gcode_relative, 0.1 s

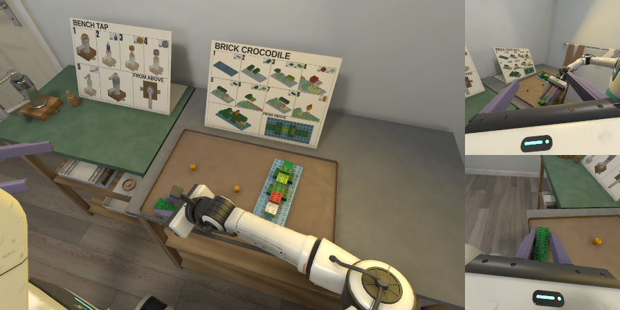R 400 145 28, 5 77 -64, 100 -6 0, 39. L 288 336 264, 66 -75 -7, -71 -65 29, 128. Base. Camera 206 -178 692, 54 27 -80, 44 -90 -1

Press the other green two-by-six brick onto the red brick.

T1 G91 G1 X0.0 Y0.0 Z0.0 A0.0 B0.0 C0.0 S0.0
